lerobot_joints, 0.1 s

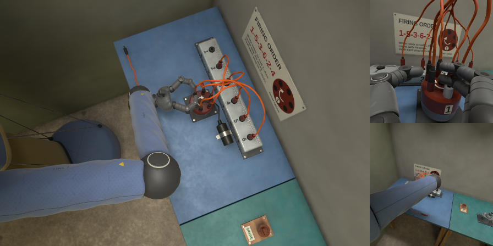R joints 78 25 -130 100 -50 -111 -90, 848 -216 124, 95 -31 5, -31 -95 4, 33, tips 0 -29 160, 15 27 160, -15 26 160. Torso joints 900. Base. Camera 651 -466 1121, 9 15 -98, 88 -48 0
{"j1.pos": 77.8, "j2.pos": 25.5, "j3.pos": -129.6, "j4.pos": 99.8, "j5.pos": -49.5, "j6.pos": -110.9, "j7.pos": -90.0, "grip.pos": 22, "thumb_x.pos": 0.0, "thumb_y.pos": -28.9, "thumb_z.pos": 159.8, "index_x.pos": 15.2, "index_y.pos": 26.6, "index_z.pos": 160.0, "middle_x.pos": -15.2, "middle_y.pos": 26.2, "middle_z.pos": 160.3, "t1.pos": 900.4, "forward.pos": 0.0, "left.pos": 0.0, "turn_left.pos": 0.0}

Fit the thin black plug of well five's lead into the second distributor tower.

{"j1.pos": 77.7, "j2.pos": 25.5, "j3.pos": -129.7, "j4.pos": 99.8, "j5.pos": -49.4, "j6.pos": -111.0, "j7.pos": -89.9, "grip.pos": 23, "thumb_x.pos": 0.0, "thumb_y.pos": -28.5, "thumb_z.pos": 158.6, "index_x.pos": 15.2, "index_y.pos": 27.1, "index_z.pos": 160.4, "middle_x.pos": -15.2, "middle_y.pos": 31.4, "middle_z.pos": 160.0, "t1.pos": 900.4, "forward.pos": 0.0, "left.pos": 0.0, "turn_left.pos": 0.0}
